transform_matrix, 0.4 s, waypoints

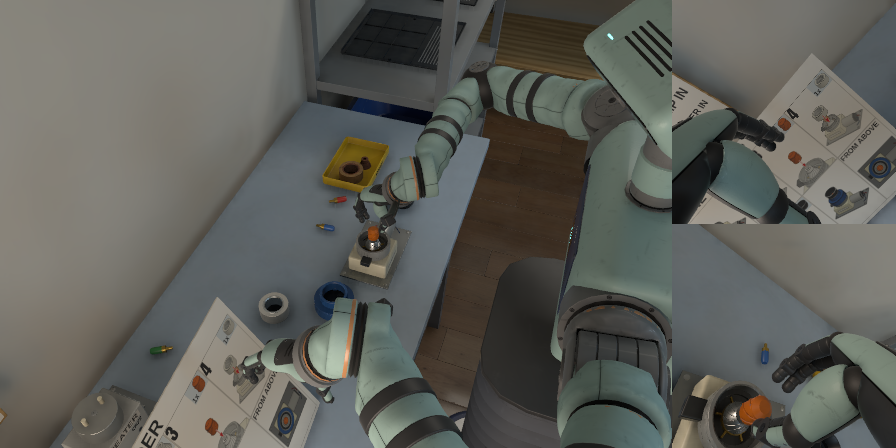R 435 -141 125, 0 0 -100, 91 -42 0, 35, tips 12 16 105, 20 63 105, 5 64 105. L 382 326 308, 0 0 -100, -100 0 0, 81, tips 13 10 103, 18 -89 104, 3 -90 105. Base. Camera 168 637 990, 28 -63 -73, -93 -37 -4
right matrix: 0.418 0.908 0.001 0.435 0.908 -0.418 0.001 -0.141 0.001 0.000 -1.000 0.125; gripper: 0.035; thumb: 0.012 0.016 0.105; index: 0.020 0.063 0.105; middle: 0.005 0.064 0.105
left matrix: 0.001 -1.000 0.001 0.382 -1.000 -0.001 0.000 0.326 0.000 -0.001 -1.000 0.308; gripper: 0.081; thumb: 0.013 0.010 0.103; index: 0.018 -0.089 0.104; middle: 0.003 -0.090 0.105
base: 0.000 0.000 0.000

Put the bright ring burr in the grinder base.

right matrix: 0.219 0.976 0.001 0.476 0.976 -0.219 -0.003 -0.087 -0.003 0.002 -1.000 0.127; gripper: 0.070; thumb: 0.013 -0.002 0.105; index: 0.020 0.081 0.105; middle: 0.005 0.080 0.105
left matrix: 0.001 -1.000 -0.002 0.382 -1.000 -0.001 -0.002 0.326 0.002 0.002 -1.000 0.308
base: 0.000 0.000 -0.001
